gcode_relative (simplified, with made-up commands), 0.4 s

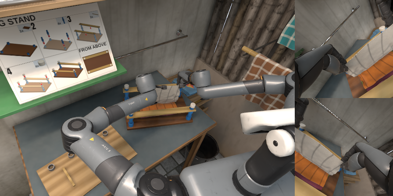R 663 -129 1023, 20 0 -98, 98 -1 20, 0, tips 14 42 124, 24 51 125, 6 51 125, -13 48 120. L 676 72 1020, 19 -3 -98, -97 16 -19, 0, tips 16 -39 124, 24 -50 125, 6 -48 125, -13 -48 121. Base. Camera -51 303 1730, 66 -23 -71, -27 -96 7

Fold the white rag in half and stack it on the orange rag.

T1 G91 G1 X0.2 Y0.1 Z-2.2
T2 G91 G1 X-1.0 Y-0.9 Z-2.1
